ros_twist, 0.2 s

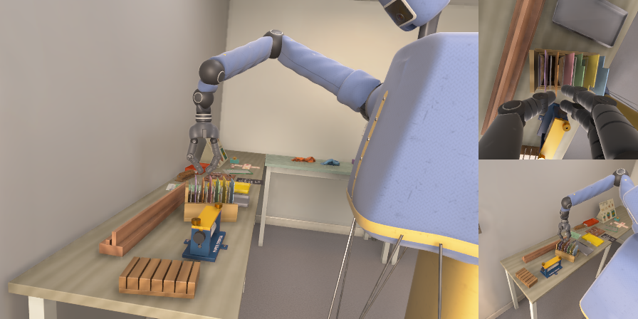R 690 -113 205, -7 -4 -100, -89 -45 8, 8, tips 0 -16 177, 15 14 178, -15 14 178. Camera 299 844 428, 25 -95 -17, -96 -27 9

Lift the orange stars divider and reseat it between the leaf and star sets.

twist: {linear: {x: 0.001, y: -0.001, z: 0.005}, angular: {x: 0.00, y: 0.00, z: 0.00}}
gripper: {position: 0.008}
thumb: {thumb_x: 0.000, thumb_y: 0.000, thumb_z: 0.000}
index: {index_x: 0.000, index_y: 0.000, index_z: 0.000}
middle: {middle_x: 0.000, middle_y: 0.000, middle_z: 0.000}
